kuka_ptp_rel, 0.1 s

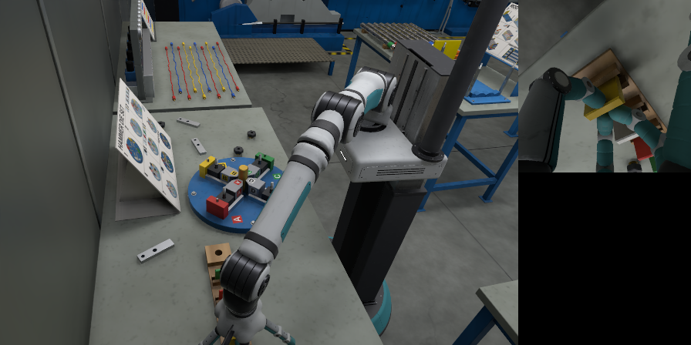R joints -51 73 42 -3 68 137, 522 556 45, 0 -7 -100, 8 -99 7, 9, tips 0 -12 132, 110 -36 131, 7 11 133, -7 11 132, -111 -36 131. Torso joints 748. Base. Camera 602 956 835, -17 -76 -62, -98 16 8

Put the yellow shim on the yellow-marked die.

PTP_REL {A1 0.00, A2 -0.79, A3 0.63, A4 0.00, A5 0.15, A6 0.00}
GRIP(0.0)
SET_little({little_x 1.2, little_y 0.6, little_z 1.0})
